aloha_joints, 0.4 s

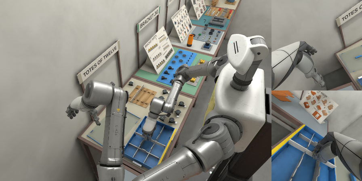R joints 39 35 -78 121 38 -48 10, 405 49 62, -1 9 -100, 12 99 9, 0, tips 17 41 134, 25 56 136, 7 57 135, -11 45 63. L joints 55 66 -21 126 67 -102 57, 601 307 490, 0 0 -100, -100 0 0, 104, tips 9 10 133, 25 -112 135, 6 -113 135, -11 -113 131. Torso joints 831. Base. Camera 185 668 1133, 32 -64 -70, -91 -41 -3
[0.969, 1.156, -0.372, 2.193, 1.175, -1.788, 0.991, 1.00, 0.009, 0.010, 0.133, 0.025, -0.112, 0.135, 0.006, -0.113, 0.135, -0.011, -0.113, 0.131, 0.679, 0.619, -1.368, 2.115, 0.663, -0.834, 0.178, 0.00, 0.017, 0.041, 0.134, 0.025, 0.056, 0.136, 0.007, 0.057, 0.135, -0.011, 0.045, 0.063, 0.831, 0.000, 0.000, 0.000]

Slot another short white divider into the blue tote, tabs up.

[0.969, 1.156, -0.373, 2.192, 1.175, -1.788, 0.990, 1.00, 0.009, 0.010, 0.133, 0.025, -0.112, 0.135, 0.006, -0.113, 0.135, -0.011, -0.113, 0.131, 0.660, 0.604, -1.381, 2.073, 0.640, -0.814, 0.159, 0.00, 0.015, 0.048, 0.132, 0.024, 0.053, 0.135, 0.006, 0.056, 0.135, -0.010, 0.045, 0.064, 0.831, 0.000, 0.000, 0.000]
